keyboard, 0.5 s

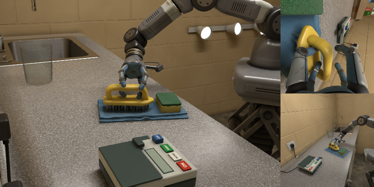R -13 351 884, -2 51 -86, -63 -67 -39, 60, tips 0 -34 124, 34 0 125, 0 39 124, -31 0 123. Camera 428, 1 38 93, 100 -4 0

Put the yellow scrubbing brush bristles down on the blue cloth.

> z11 thumb 0 0 -4 index 9 0 0 middle 0 4 -1
